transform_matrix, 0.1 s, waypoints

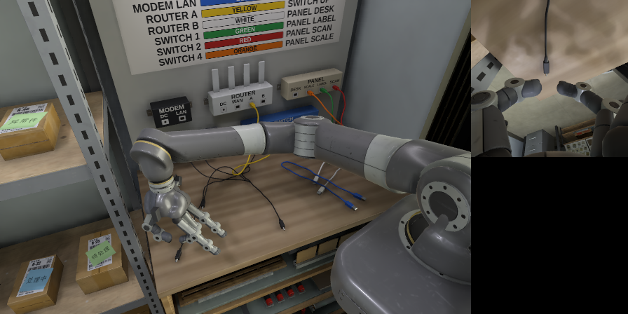R 523 309 67, -16 4 -99, -71 -69 8, 21, tips 0 -24 158, 30 125 156, 0 21 160, -30 123 159. Base. Camera 2 438 711, 68 -44 -59, -56 -82 -4
matrix: 0.682 -0.715 -0.155 0.523 -0.718 -0.694 0.043 0.309 -0.138 0.082 -0.987 0.067; gripper: 0.021; thumb: 0.000 -0.024 0.158; index: 0.030 0.125 0.156; middle: 0.000 0.021 0.160; ring: -0.030 0.123 0.159
base: 0.000 0.000 0.000

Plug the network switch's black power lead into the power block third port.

matrix: 0.690 -0.706 -0.158 0.526 -0.710 -0.703 0.043 0.308 -0.141 0.082 -0.987 0.046; gripper: 0.022; index: 0.030 0.125 0.157; ring: -0.030 0.126 0.156
